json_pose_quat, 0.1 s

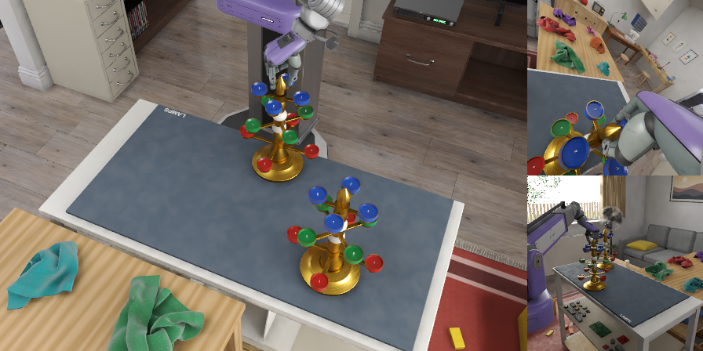R 512 373 313, -1 0 -100, 76 -65 0, 10, tips 16 25 122, 15 67 123, 7 32 70, -8 28 65, -17 31 56. Base. Camera 1416 890 1163, -55 -35 -76, -53 85 0
{"arm": {"position": [0.512, 0.373, 0.313], "rotation": [0.001, -0.907, -0.421, 0.003], "gripper": 0.010, "thumb": [0.016, 0.025, 0.122], "index": [0.015, 0.067, 0.123], "middle": [0.007, 0.032, 0.070], "ring": [-0.008, 0.028, 0.065], "little": [-0.017, 0.031, 0.056]}, "base": [0.000, 0.000, 0.000]}

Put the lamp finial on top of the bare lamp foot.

{"arm": {"rotation": [0.000, -0.742, -0.671, -0.001], "gripper": 0.011, "thumb": [0.015, 0.024, 0.122], "index": [0.015, 0.068, 0.123], "ring": [-0.008, 0.029, 0.065], "little": [-0.017, 0.031, 0.057]}}
